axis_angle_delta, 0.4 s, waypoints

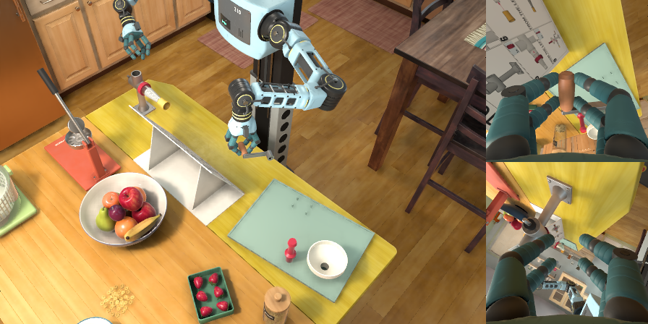R 375 -315 163, 19 83 -53, -87 -10 -47, 30, tips 19 -23 131, 19 23 131, -19 24 131, -19 -23 131. L 410 425 258, 2 6 -100, -93 37 1, 15, tips 19 15 129, 19 -16 130, -19 -16 130, -19 15 130. Base. Camera 1016 1175 1360, -40 -49 -77, -78 62 1

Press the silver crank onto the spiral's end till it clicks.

right position: -0.8 6.6 1.4; rotation: 0.27 -0.88 0.39 28.5; index: 0.0 0.0 0.0; middle: 0.0 0.0 0.0; ring: 0.0 0.0 0.0
left position: 0.5 -11.7 1.6; rotation: -0.25 -0.70 0.67 10.3; gripper: 0.0; thumb: 0.0 -2.8 -1.7; index: 0.0 4.3 -3.3; middle: 0.0 4.3 -3.2; ring: 0.0 -4.3 -3.3
